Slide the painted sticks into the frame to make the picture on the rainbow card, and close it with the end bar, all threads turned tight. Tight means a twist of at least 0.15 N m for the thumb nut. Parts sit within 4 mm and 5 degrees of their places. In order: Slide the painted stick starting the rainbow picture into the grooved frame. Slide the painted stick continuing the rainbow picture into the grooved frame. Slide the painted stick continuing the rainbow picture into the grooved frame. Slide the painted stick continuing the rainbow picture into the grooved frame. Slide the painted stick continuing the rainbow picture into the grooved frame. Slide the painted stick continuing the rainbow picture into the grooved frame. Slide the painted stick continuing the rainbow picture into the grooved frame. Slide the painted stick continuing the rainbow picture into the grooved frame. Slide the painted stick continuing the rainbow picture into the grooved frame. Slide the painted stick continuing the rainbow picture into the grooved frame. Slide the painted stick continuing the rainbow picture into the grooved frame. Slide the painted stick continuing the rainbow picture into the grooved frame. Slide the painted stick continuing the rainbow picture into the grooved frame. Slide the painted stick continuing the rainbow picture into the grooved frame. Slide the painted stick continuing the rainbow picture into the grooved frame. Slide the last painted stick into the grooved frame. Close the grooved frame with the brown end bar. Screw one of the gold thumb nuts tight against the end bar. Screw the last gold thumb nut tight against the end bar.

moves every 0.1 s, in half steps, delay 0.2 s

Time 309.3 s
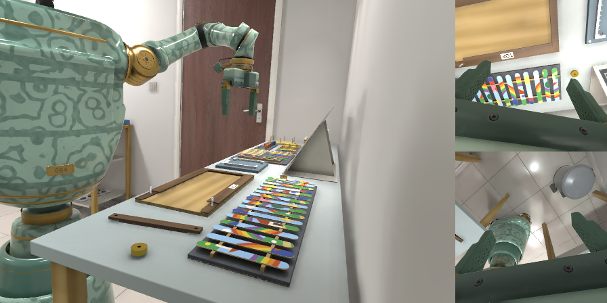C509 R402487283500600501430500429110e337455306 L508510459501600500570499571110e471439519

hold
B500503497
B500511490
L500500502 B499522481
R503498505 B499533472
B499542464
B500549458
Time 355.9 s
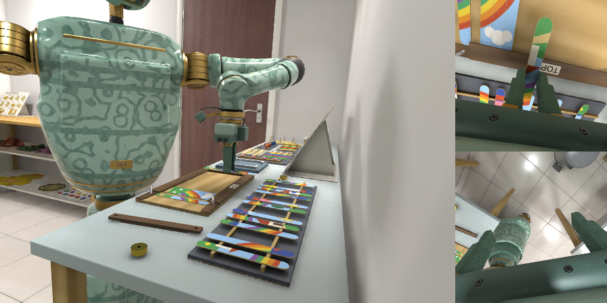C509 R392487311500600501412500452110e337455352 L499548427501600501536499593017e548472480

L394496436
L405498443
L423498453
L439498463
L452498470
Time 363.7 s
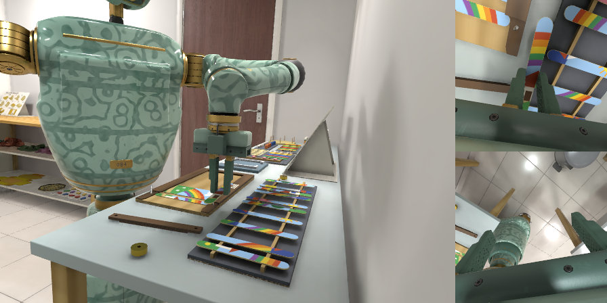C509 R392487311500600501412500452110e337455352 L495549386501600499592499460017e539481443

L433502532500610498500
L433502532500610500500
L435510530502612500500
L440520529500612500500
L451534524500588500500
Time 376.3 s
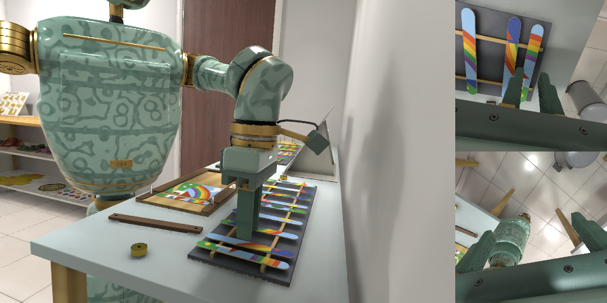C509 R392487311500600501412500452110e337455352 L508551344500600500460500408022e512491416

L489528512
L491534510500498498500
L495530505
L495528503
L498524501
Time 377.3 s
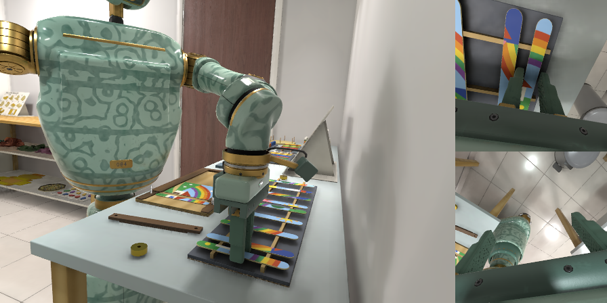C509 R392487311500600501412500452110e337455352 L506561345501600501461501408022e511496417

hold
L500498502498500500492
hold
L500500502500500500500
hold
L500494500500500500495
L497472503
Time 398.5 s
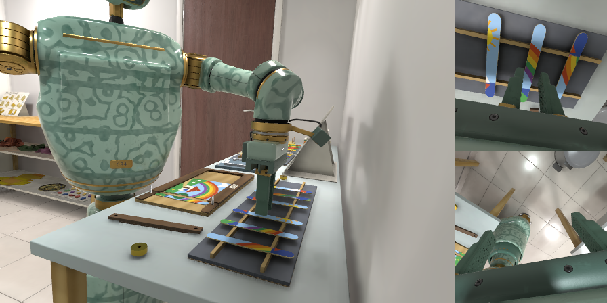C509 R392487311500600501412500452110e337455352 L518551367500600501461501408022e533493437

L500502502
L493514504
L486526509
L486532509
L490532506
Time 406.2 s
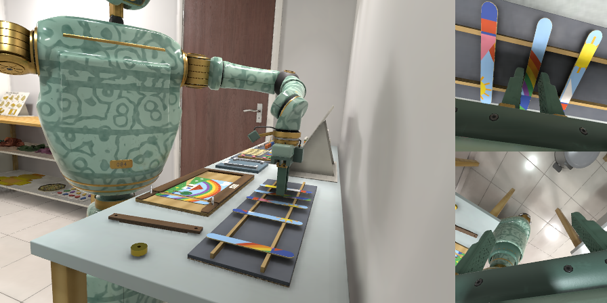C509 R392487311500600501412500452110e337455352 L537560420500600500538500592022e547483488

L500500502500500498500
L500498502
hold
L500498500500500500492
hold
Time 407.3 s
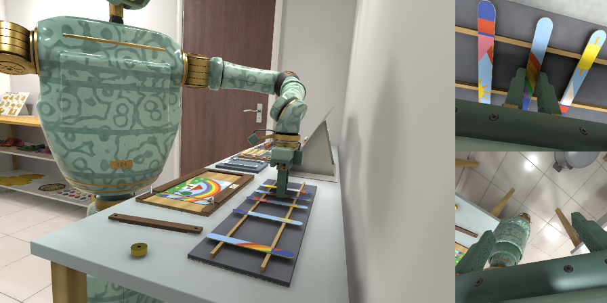C509 R392487311500600501412500452110e337455352 L537560420501600500539499592017e547483488

L433460480500600500500
L416480474500610500500
L410494473500612500500e502504441
L409500475500612500500
L410500473500614500500
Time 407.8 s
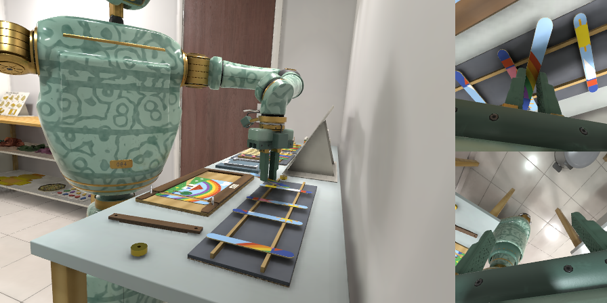C509 R392487311500600501412500452110e337455352 L522549415501600500594499533017e548482480

L409500475502614500500
L408500472500612500500
L408500472500612502500
L409500475500612502500
L410500473500612500500
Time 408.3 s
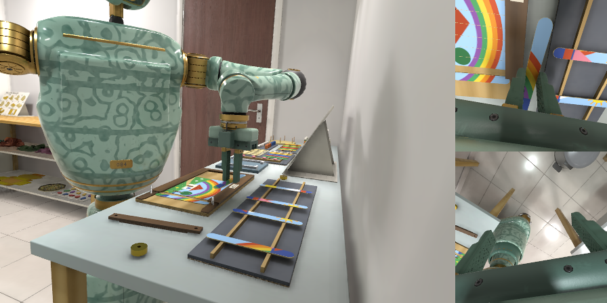C509 R392487311500600501412500452110e337455352 L498550408501600500577499436017e545486460

L410504473498612500500
L414514474498612500500
L421526477498604500500
L444540485500570500500
L469548491500532502500
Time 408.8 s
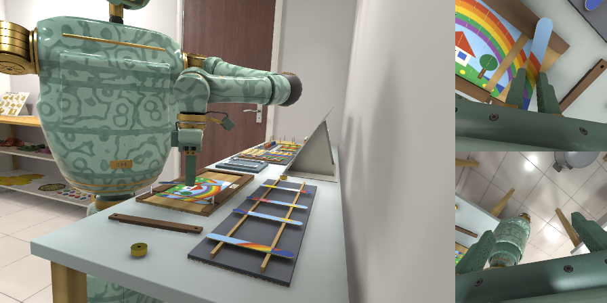C509 R392487311500600501412500452110e337455352 L475552401501600499486499401017e534493439

L489544495
L498532500
L500518502498500500500
hold
hold
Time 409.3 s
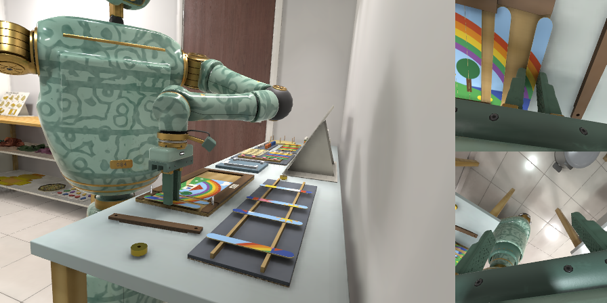C509 R392487311500600501412500452110e337455352 L468562399500600499463499407017e530501437

L502498500
hold
hold
hold
L502498500
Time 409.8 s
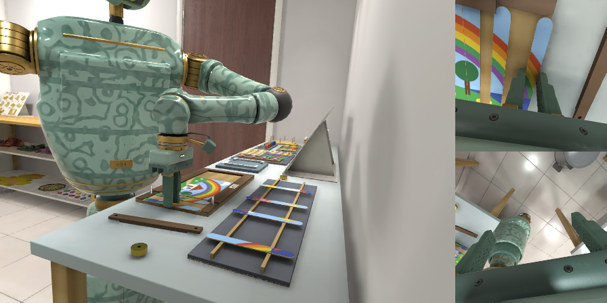C509 R392487311500600501412500452110e337455352 L469562399500600499463499407017e530501437

hold
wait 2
L500482502
L501462502
L510448502502500500500
L518446504
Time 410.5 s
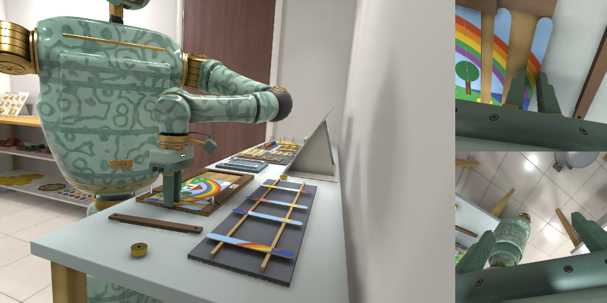C509 R392487311500600501412500452110e337455352 L469560399500600498463499407017e531498437

L523454505
L523466507
L521476507502500499500
L519482505
L512490503
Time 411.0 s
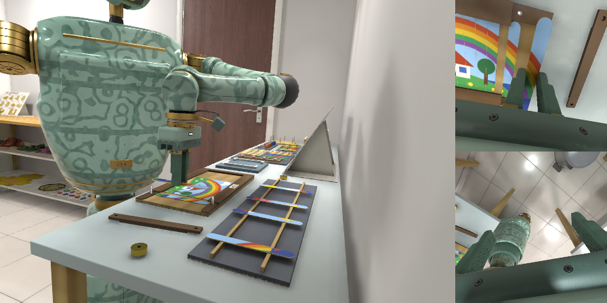C509 R392487311500600501412500452110e337455352 L474549400500600499463499407017e535490440

hold
hold
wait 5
L486512499
L474526496498500500500
L466540494
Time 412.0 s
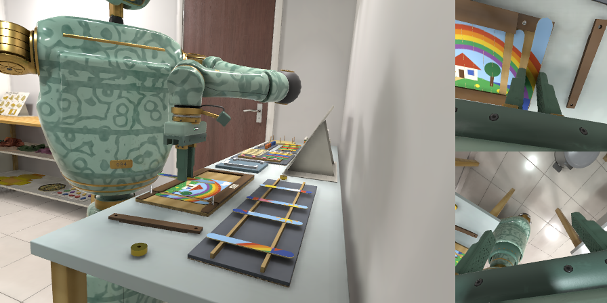C509 R392487311500600501412500452110e337455352 L476547400500600500463500407017e535489440

L468548495e478546487
L478546497498500501500
L488538497
L496530499
L500524500
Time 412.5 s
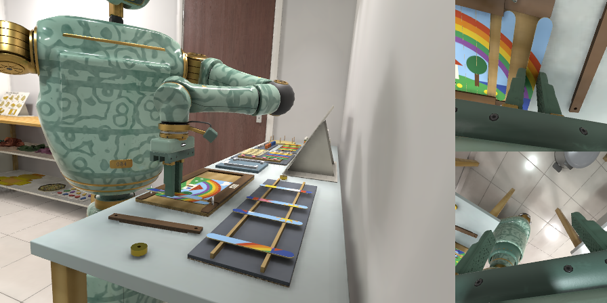C509 R392487311500600501412500452110e337455352 L469558399500600499463499407017e530499437

L500516502
hold
hold
hold
L500500502500500500510
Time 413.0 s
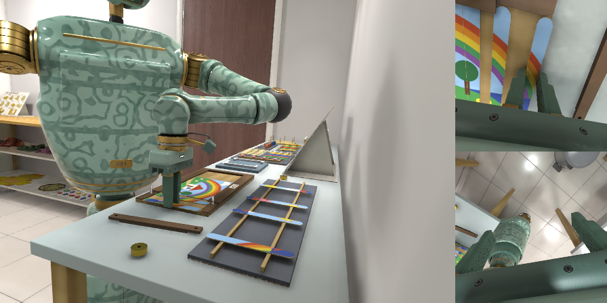C509 R392487311500600501412500452110e337455352 L469563399500600499463499407017e530502437

L500500502500500500505
hold
hold
L501498504
L504498511
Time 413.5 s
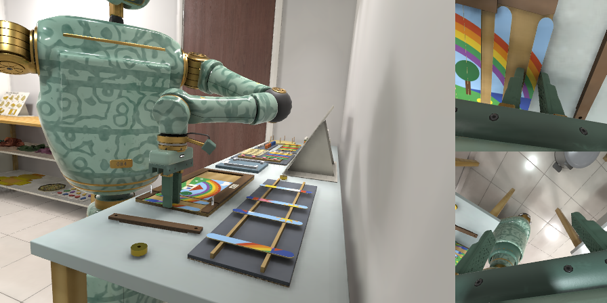C509 R392487311500600501412500452110e337455352 L469563399500600499463499407022e530502437

L509498525
L512500536
L515500541
L514500538
L511498531
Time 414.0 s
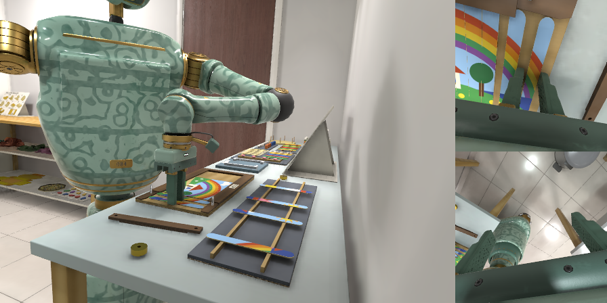C509 R392487311500600501412500452110e337455352 L471563404500600499463499407022e532501441

L508498520
L504484507500486500500
L505460497500460500500
L513448480502434500500
L524454458502412500500
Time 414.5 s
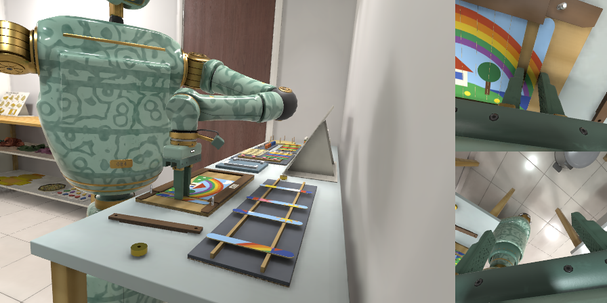C509 R392487311500600501412500452110e337455352 L473560410500600498470499405022e536500446

L535470440502398500500
L539484431500392500500
L541494430500392500500
L541496430500394500500e493488484
L541498430500394500500
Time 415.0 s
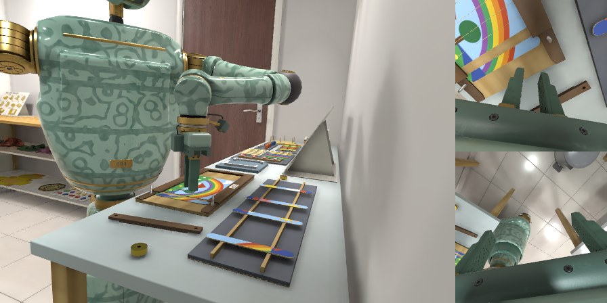C509 R392487311500600501412500452110e337455352 L482552395500600500560500420022e536488441

L542498428500394500500
L542498428498394500500
L541498430498392500500
L541496430500392500500
L541496430500394500500
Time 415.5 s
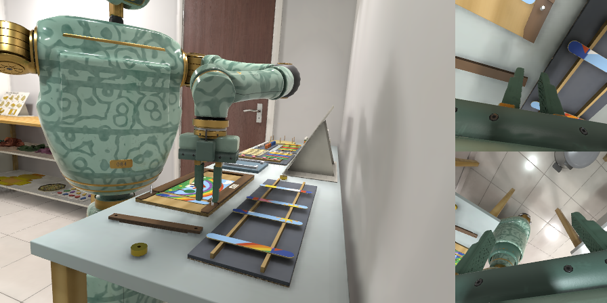C509 R392487311500600501412500452110e337455352 L493551376500600500600500505022e533484435

L541498430498398500500
L538498435498404500500
L536498443500414498500
L530498452500426498500
L518500467498448500500
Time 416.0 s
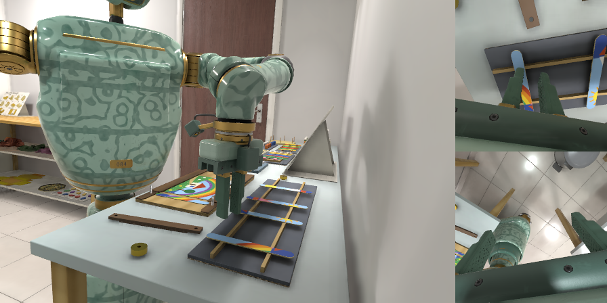C509 R392487311500600501412500452110e337455352 L502551360500600500564500577022e527481427

L508500485498476500500
hold
hold
hold
L511512496
L522524495
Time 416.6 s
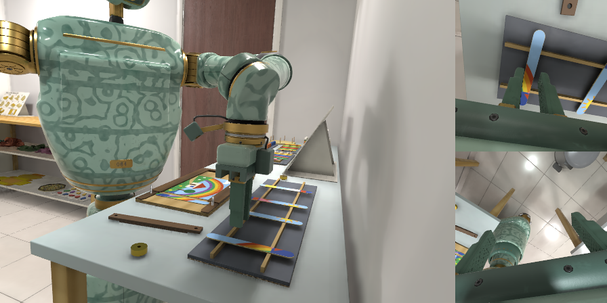C509 R392487311500600501412500452110e337455352 L506551354500600500538500593022e522481423

L520532494
L514532495499500498500
L506530499
L502524500
L500514502
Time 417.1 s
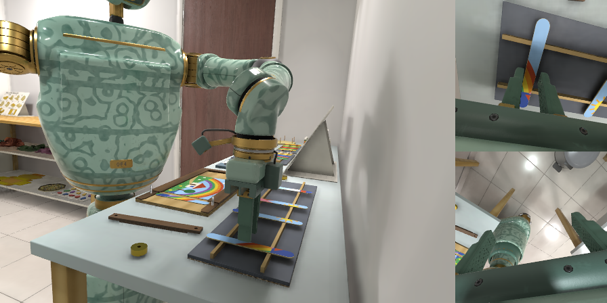C509 R392487311500600501412500452110e337455352 L509557353500600500538500593022e521485422

hold
hold
L500498500
hold
L500498500500500500492
hold
